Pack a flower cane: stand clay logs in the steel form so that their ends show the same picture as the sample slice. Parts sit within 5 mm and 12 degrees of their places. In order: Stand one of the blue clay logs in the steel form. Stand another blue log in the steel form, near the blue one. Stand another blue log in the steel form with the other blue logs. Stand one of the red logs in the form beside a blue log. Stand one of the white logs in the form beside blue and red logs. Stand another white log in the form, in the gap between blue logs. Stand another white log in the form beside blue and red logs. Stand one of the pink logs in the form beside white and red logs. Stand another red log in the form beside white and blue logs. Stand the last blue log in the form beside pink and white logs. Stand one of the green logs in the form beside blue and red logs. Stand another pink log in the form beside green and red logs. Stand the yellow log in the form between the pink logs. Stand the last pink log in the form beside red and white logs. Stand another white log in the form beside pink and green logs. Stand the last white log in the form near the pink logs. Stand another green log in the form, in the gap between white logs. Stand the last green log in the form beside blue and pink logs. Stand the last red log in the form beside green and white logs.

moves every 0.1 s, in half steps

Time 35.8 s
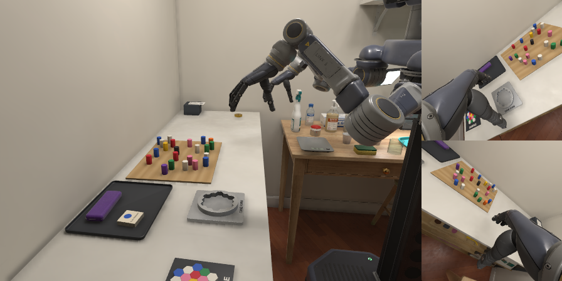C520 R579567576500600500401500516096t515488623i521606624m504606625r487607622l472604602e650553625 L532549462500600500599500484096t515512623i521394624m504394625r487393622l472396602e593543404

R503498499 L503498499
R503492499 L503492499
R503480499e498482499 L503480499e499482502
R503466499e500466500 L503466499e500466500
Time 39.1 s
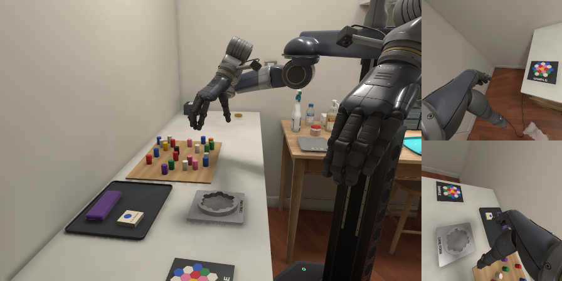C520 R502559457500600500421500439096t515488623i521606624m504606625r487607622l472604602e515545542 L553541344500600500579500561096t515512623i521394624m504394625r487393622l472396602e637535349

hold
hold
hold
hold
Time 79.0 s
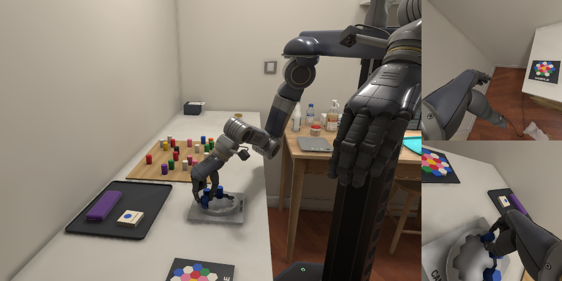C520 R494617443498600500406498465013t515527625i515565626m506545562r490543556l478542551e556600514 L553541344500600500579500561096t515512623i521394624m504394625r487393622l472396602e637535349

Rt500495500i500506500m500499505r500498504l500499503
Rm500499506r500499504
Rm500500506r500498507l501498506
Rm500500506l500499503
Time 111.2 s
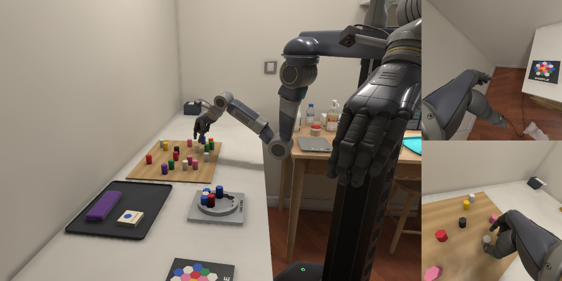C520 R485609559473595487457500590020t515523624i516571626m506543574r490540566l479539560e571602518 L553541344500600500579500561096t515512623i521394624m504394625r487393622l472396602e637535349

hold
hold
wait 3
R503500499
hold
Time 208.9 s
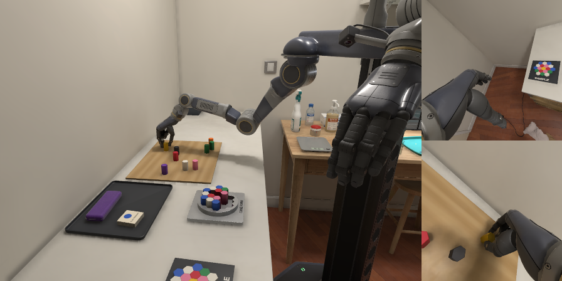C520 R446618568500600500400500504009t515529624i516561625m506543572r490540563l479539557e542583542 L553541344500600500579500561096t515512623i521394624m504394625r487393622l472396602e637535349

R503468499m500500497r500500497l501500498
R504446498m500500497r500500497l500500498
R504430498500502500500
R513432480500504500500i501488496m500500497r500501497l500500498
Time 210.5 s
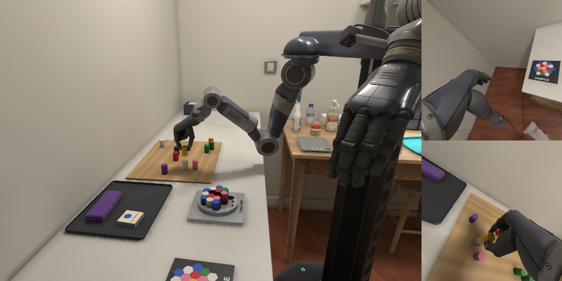C520 R475601510500600500406500535009t515529624i516561626m507545563r490542556l478542551e557599520 L553541344500600500579500561096t515512623i521394624m504394625r487393622l472396602e637535349

R546500405500516500500
R547500407500514500500
R548500405498514499500e480496482
R542500418499512497500
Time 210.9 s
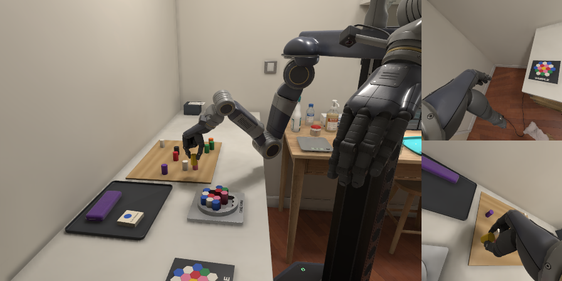C520 R485601488500600500411499546009t515529624i516561626m507545563r490542556l478542551e556600515 L553541344500600500579500561096t515512623i521394624m504394625r487393622l472396602e637535349

R531500442501510498500
R523500455500508500500
R520498458498506499500e488498475
R521498457498506499500e507504449
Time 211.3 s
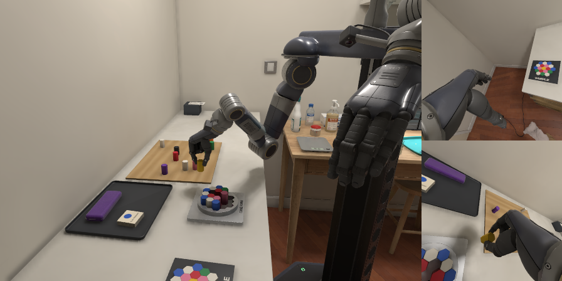C520 R491601477500600500414500551009t515529624i516561626m507545563r490542556l478542551e552599510 L553541344500600500579500561096t515512623i521394624m504394625r487393622l472396602e637535349

R523498458498506499500e527510429
R523502458500504500500e536508428
R523500458500506500500e534504434
R524500456500506500500e531498439
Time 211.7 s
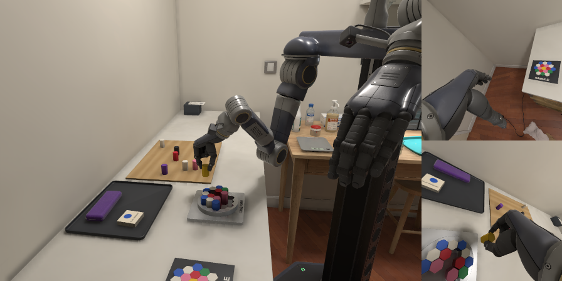C520 R495601467500600500417500555009t515529624i516561626m507545563r490542556l478542551e559600495 L553541344500600500579500561096t515512623i521394624m504394625r487393622l472396602e637535349

R526500450500506500500e532494437
R531500442500506500500e535490432
R534500438500508500500e536488435
R531504442500506500500e530488448
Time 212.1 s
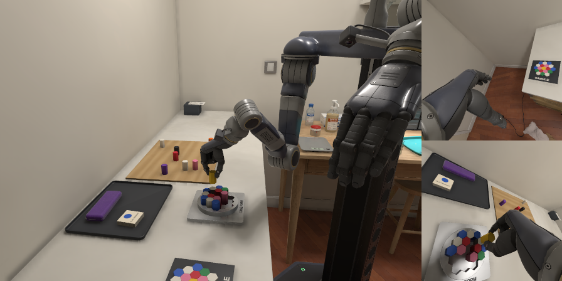C520 R502601455500600500420500560009t515529624i516561626m507545563r490542556l478542551e567598482 L553541344500600500579500561096t515512623i521394624m504394625r487393622l472396602e637535349

R526508453500504500500e523490462
R515514474e515496484
R507518490500502500500e507500500
hold
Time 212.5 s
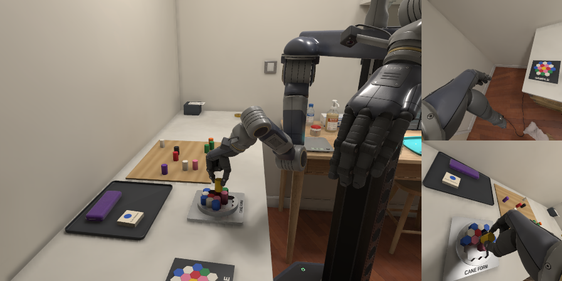C520 R505604447500600501421500562009t515529624i516561626m507545563r490542556l478542551e570598478 L554541344500600500579500561096t515512623i521394624m504394625r487393622l472396602e637535349

R501502503498500499500
hold
hold
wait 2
R499500504
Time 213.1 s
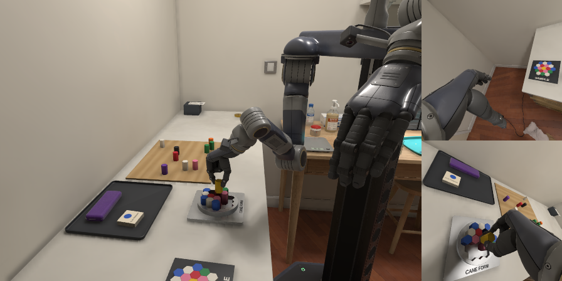C520 R505604447500600500421500562009t515529624i516561626m507545563r490542556l478542551e570598478 L553541344500600500579500561096t515512623i521394624m504394625r487393622l472396602e637535349

hold
R499500504t502512497i501489497r500501500
hold
hold
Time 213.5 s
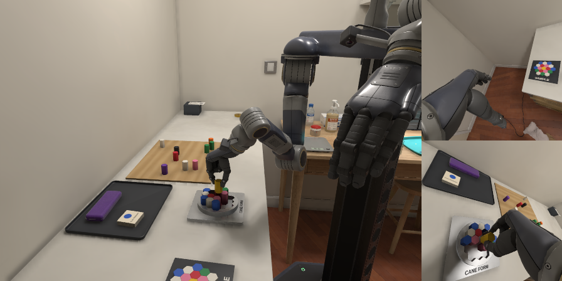C520 R505605448500600500421500562009t516529624i515561626m507545563r490543556l478542551e570598478 L553541344500600500579500561096t515512623i521394624m504394625r487393622l472396602e637535349

hold
hold
hold
R499502502
R498506503
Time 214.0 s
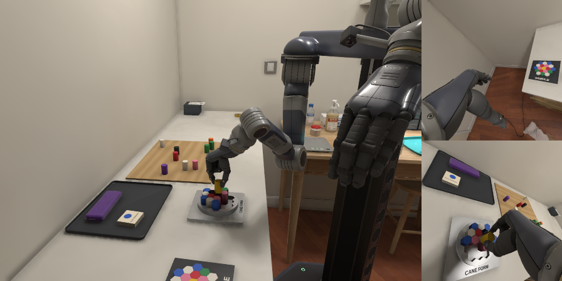C520 R505605447500600500421500562009t516529624i515561626m507545563r490543556l478542551e570598478 L553541344500600500579500561096t515512623i521394624m504394625r487393622l472396602e637535349

R497508505
R497508505
R499510504
R501510503
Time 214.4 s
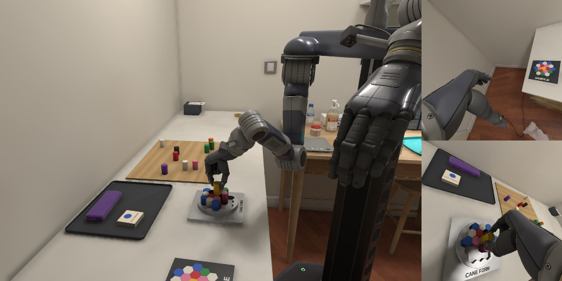C520 R504607448501600500421500562009t516529624i515561626m507545563r490543556l478542551e571598479 L553541344500600500579500561096t515512623i521394624m504394625r487393622l472396602e637535349

R502510501
R502510501
R501510503
R501510503
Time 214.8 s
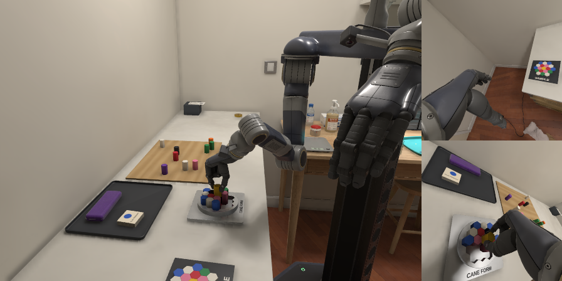C520 R505609448500600500421500562009t516529624i515561626m507545563r490543556l478542551e571599480 L553541344500600500579500561096t515512623i521394624m504394625r487393622l472396602e637535349

R501510503
R501510503
R501512503t500511497i502488496
R502512501
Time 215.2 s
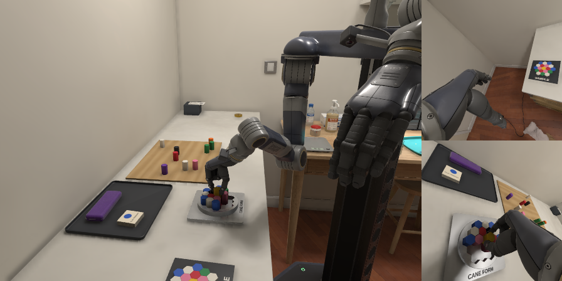C520 R504612448500600500421500562009t516529624i515561626m507545563r490543556l478542551e572599482 L553541344500600500579500561096t515512623i521394624m504394625r487393622l472396602e637535349

R502510501
R501508503
R501510503
R501510503
